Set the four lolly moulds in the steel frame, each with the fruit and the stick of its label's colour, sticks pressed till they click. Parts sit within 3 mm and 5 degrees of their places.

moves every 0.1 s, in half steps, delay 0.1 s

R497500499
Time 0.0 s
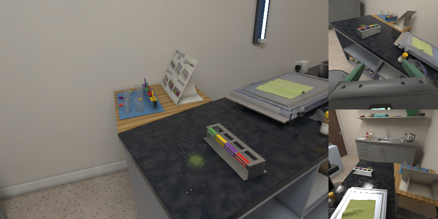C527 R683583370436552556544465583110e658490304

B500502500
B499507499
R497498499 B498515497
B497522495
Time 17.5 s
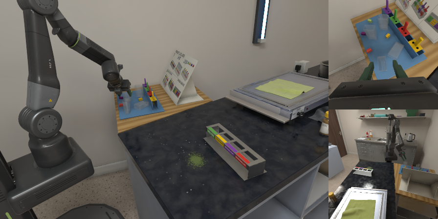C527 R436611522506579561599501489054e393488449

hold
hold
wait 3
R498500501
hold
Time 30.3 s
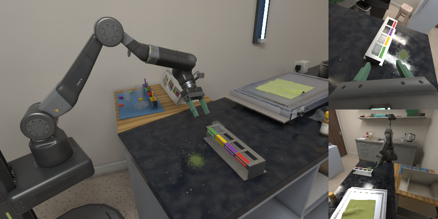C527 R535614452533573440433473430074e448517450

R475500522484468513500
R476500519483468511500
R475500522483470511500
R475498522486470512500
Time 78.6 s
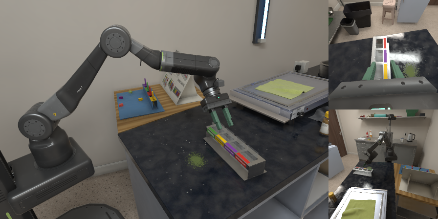C527 R552611422527574438409498459042e456523435

R439494586503470501500
R437494587501468502500
R437494587500468500500
R437494587500468500500
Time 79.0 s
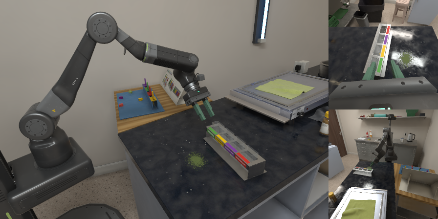C527 R538610441540574446420498440042e445512442

R437494587501468502500
R437494587503468501500
R437494587503470501500
R437494587501470502500
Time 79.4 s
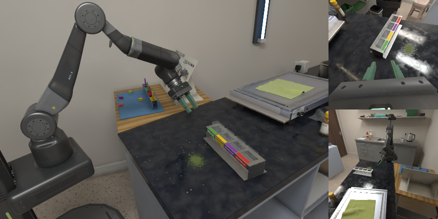C527 R525609461552574458438499422042e433504448

R437494587500468500500
R435494588502468499500
R435494588501468502500
R437494587501468502500
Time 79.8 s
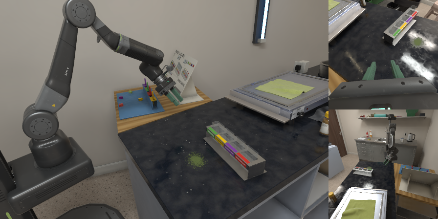C527 R511608480560574471458499409042e423500453

R437496587501468502500
R435494588501468502500
R435494588503468501500
R435496588503468501500
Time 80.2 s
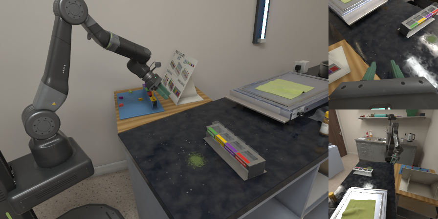C527 R497607500565575487482499402042e415497457

R435494588500468500500
R435494588500468500500
R434494589501468502500
R433494587501468502500
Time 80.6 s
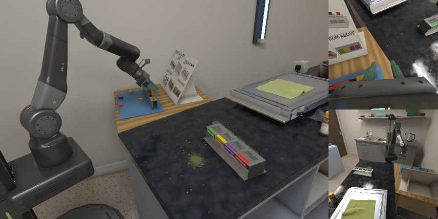C527 R483606520566575503506499400042e408496462

R434496586503466501500
R434498586503468501500
R434500586501468502500
R432508585500468500500
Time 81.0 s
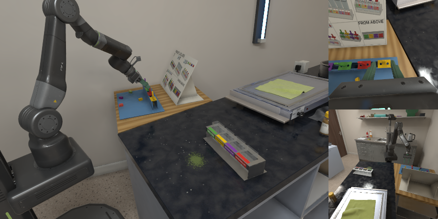C527 R468606539563576519530500405042e403496466

R434518582500470500500
R440534576501476502500
R447546568501482502500
R461556547501488502500
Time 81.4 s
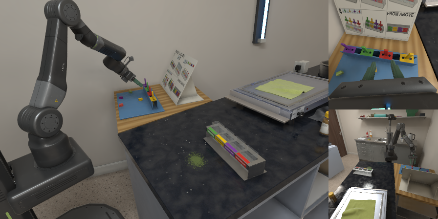C527 R454610558557576532550499413042e401500475

R477558525503494501500
R491546509
R496530502500498500500
R499514498
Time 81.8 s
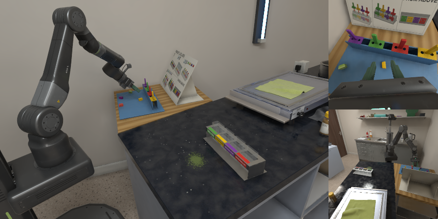C527 R448622566554576536555500416042e401506485

hold
hold
hold
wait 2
R502498495
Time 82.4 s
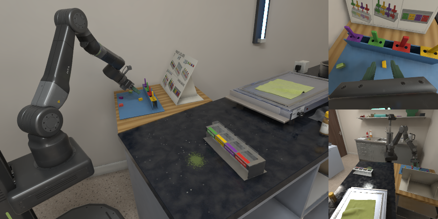C527 R448624566554576536555500417042e402507486

hold
hold
hold
R511520503502496499500
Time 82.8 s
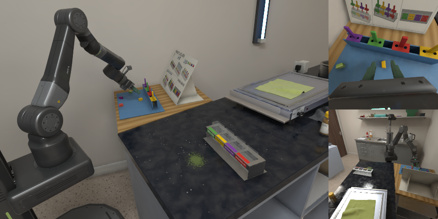C527 R448624565554576536555500417042e402507486

R520544508502492499500
R520552508500494500500
R511544503500496500477
R504534500
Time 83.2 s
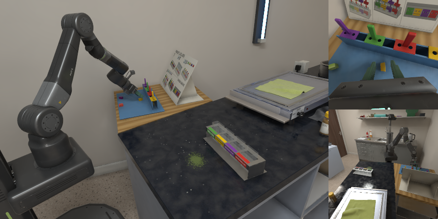C527 R452634567553576538559500419042e405512490

R501522497
R499510498
hold
hold
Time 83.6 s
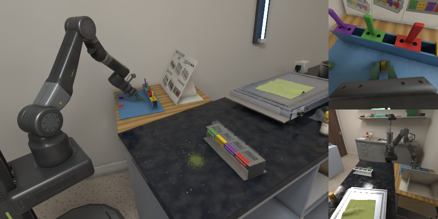C527 R452638567553576539559500419019e407516493

R501498497500500500497
hold
hold
R499498498500500500496
hold
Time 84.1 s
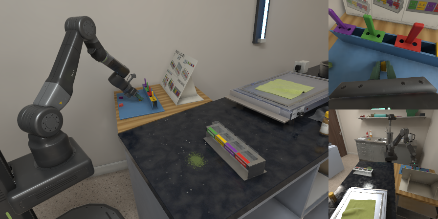C527 R452638567553576538559500419016e407516493

hold
hold
R501476497
R500450496
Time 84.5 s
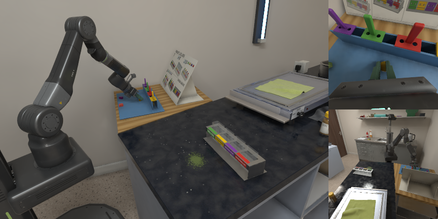C527 R452638567552576538559500419015e407516493

R505430488503502501500
R514420479501506502500
R528416463500512500500
R541420445500520500500
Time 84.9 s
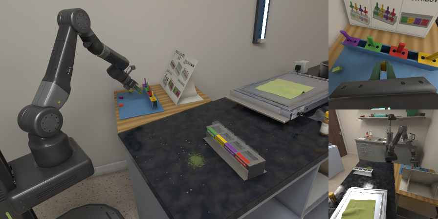C527 R454622564553576537557500418015e405508485

R554434427500526500500
R562450416500532500500
R566464411500534500500
R567474409500536500500
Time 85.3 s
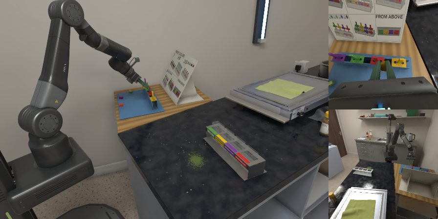C527 R467609548560576525538501408015e405500472

R568484406500536500500
R568490406499536498500
R567492404499538498500
R567492404500538500500
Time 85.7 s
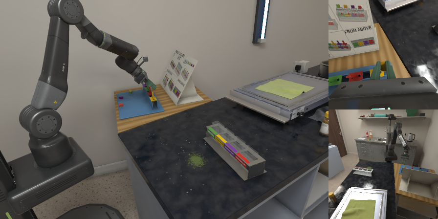C527 R482606528564576508512501401015e408497465

R568492406500536500500
R566494407498536501500
R564494406498536501500
R565494405499536498500
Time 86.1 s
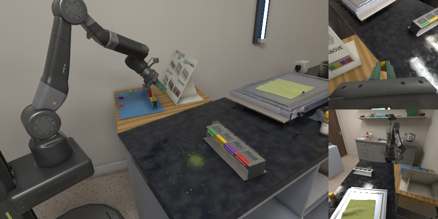C527 R497605507563577490484500401015e414497459

R565494405499536498500
R565494408500536500500
R563492409500536500500
R564492406499536498500
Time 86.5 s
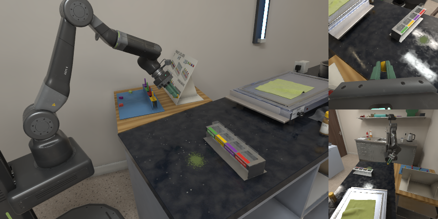C527 R512604486558577473458501409015e422499454

R564492406499536498500
R563494409498536501500
R561494410500536500500
R561494410499536498500
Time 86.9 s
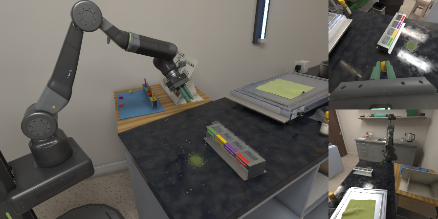C527 R526603466548577458434500425015e431503450

R560492408499536498500
R561492410500536500500
R561492410500536500500
R559496410497534499500
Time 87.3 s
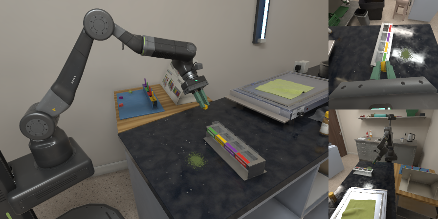C527 R541601446535577446416500446015e443510444

R558506413497528499500
R557516419499522498500
R545532436499514498500
R531542455500508500500
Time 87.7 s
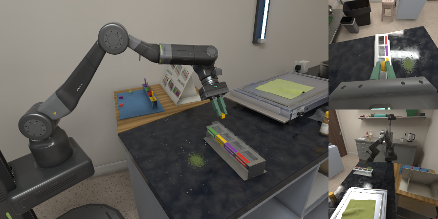C527 R554604427523577440407500464015e456522437

R515540476
R504530491499500498500
R500514500
hold
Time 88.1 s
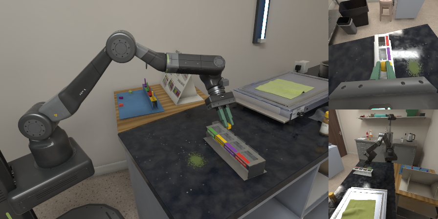C527 R557612422522576439406500466015e461529435

hold
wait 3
R495498503
R493498504
hold
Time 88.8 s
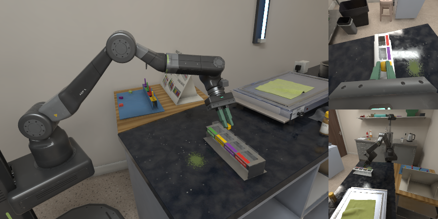C527 R557613423522576439406500466015e461529435

hold
hold
R498508501
R499520503
R499522503
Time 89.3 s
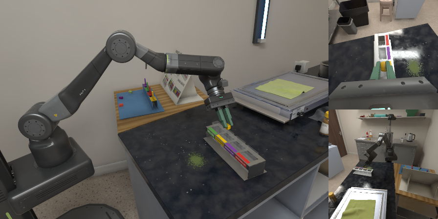C527 R557613423522576439406500466015e462529435

R498514501499502498515
R497506499
R497502499500500500500
hold
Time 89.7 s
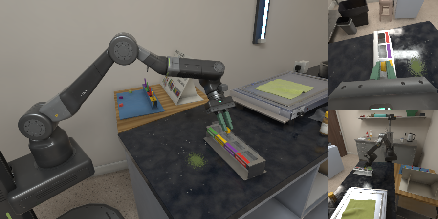C527 R557617423522576439406500467027e463531436

hold
hold
hold
hold
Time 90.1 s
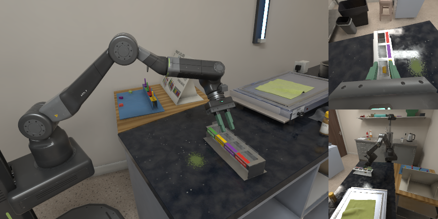C527 R557618423522576439406500466030e463531435

hold
R493480504500500500512
R486464512
R462468531500496500500
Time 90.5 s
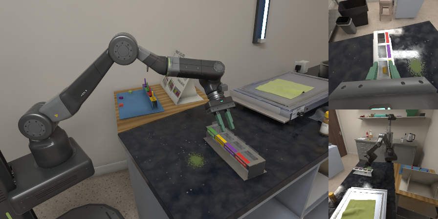C527 R557616423522576439406500466030e462531435

R438484550500492500500
R425496564500486500500
R422502568500482500500
R421506568500476500500
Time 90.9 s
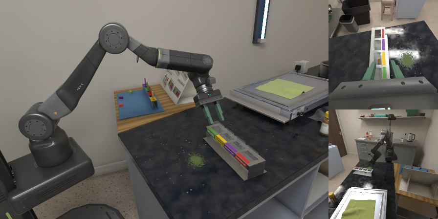C527 R545612433526576440408500460042e454520440

R422506570500472500500
R422506570501470502500
R422506570501470502500
R422506570500470500500
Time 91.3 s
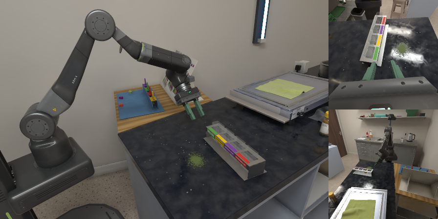C527 R528614449537576447418500442042e442510446

R422506570500470500500
R420506571501470502500
R422506570501470502500
R422506570501470502500
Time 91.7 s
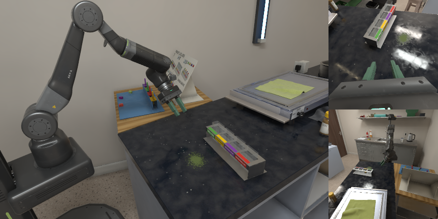C527 R511616465549576457434500425042e430503451

R422506570501470502500
R420506571503470501500
R421506573502468499500
R420508571500468500500
